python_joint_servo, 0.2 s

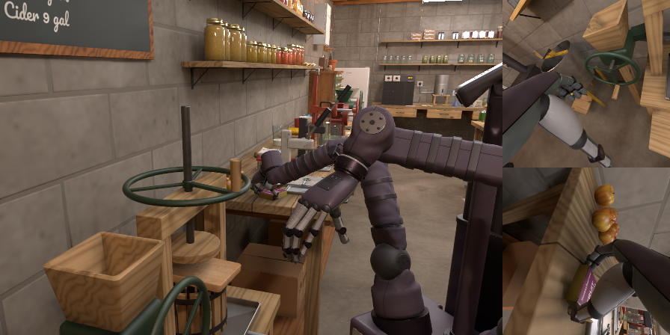R joints 3 -6 -58 106 -81 43 42, 137 -808 258, -56 -24 -79, 38 -92 1, 70, tips 16 2 140, 22 87 140, 7 86 141, -9 35 60, -22 34 53. L joints -26 9 29 92 -46 76 58, 489 0 443, 0 0 -100, -100 0 0, 114, tips 15 24 137, 21 -109 141, 4 -109 141, -13 -110 136, -28 -111 118. Torso joints 282. Camera 926 563 776, -44 -86 -24, -89 46 0
right.servo_j([0.046, -0.113, -1.013, 1.853, -1.406, 0.748, 0.736])
right.gripper.move(0.070)
right.move_thumb(0.016, 0.002, 0.140)
right.move_index(0.022, 0.087, 0.140)
right.move_middle(0.007, 0.086, 0.141)
right.move_ring(-0.009, 0.035, 0.060)
right.move_little(-0.022, 0.034, 0.053)
left.servo_j([-0.453, 0.154, 0.499, 1.610, -0.811, 1.320, 1.006])
left.gripper.move(0.114)
left.move_thumb(0.015, 0.024, 0.137)
left.move_index(0.021, -0.109, 0.141)
left.move_middle(0.004, -0.109, 0.141)
left.move_ring(-0.013, -0.110, 0.136)
left.move_little(-0.028, -0.111, 0.118)
torso.move(0.282)

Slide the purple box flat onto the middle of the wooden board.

right.servo_j([0.033, -0.161, -0.966, 1.841, -1.393, 0.823, 0.686])
right.gripper.move(0.055)
right.move_thumb(0.015, 0.010, 0.140)
right.move_index(0.023, 0.082, 0.140)
right.move_middle(0.007, 0.078, 0.139)
right.move_ring(-0.009, 0.035, 0.058)
right.move_little(-0.023, 0.035, 0.052)
